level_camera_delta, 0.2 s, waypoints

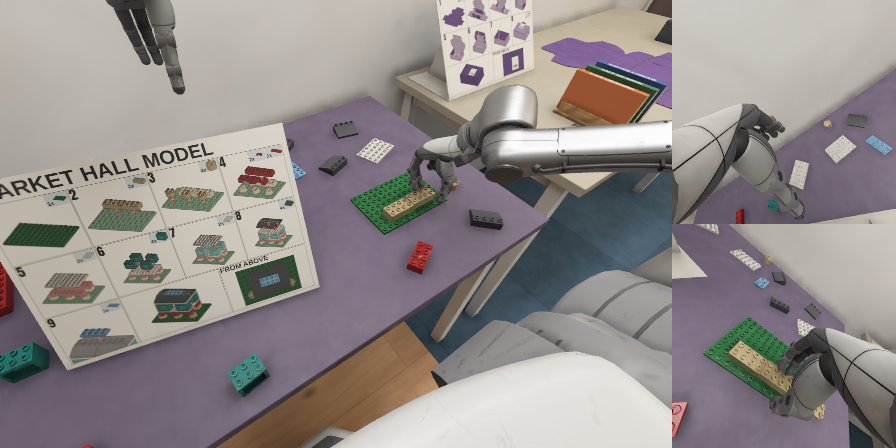R 203 478 516, 5 100 -7, -58 9 81, 42, tips 14 21 134, 26 79 135, 7 79 135, -11 43 71. L -252 212 503, 0 100 0, 54 0 -84, 104, tips 9 10 133, 25 -112 135, 6 -113 135, -11 -113 131. Base. Camera 536, 0 75 66, 100 0 0

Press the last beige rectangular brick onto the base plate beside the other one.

R506499492495500496500t500500500i500500500m500500500r500500500 L500500500500500500500 B500500500
